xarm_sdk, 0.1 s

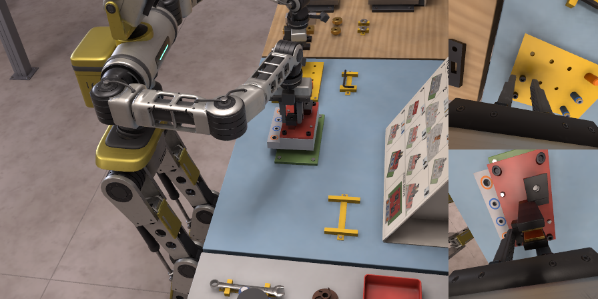R 444 4 986, 0 0 -100, 100 1 0, 32. L 415 392 931, -1 0 -100, 14 -99 0, 28. Base. Camera 670 -1291 2017, -24 72 -65, 97 22 -12
right.set_servo_cartesian([444.0, 4.4, 985.6, 180.0, -0.1, 90.3])
right.set_gripper_position(244)
left.set_servo_cartesian([414.7, 392.3, 931.5, -179.9, 0.3, 8.3])
left.set_gripper_position(218)
base.move(0.0, 0.0, 0.0)

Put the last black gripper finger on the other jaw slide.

right.set_servo_cartesian([443.9, 4.3, 984.9, 180.0, -0.1, 90.3])
right.set_gripper_position(311)
left.set_servo_cartesian([414.8, 392.2, 931.7, -179.9, 0.3, 8.3])
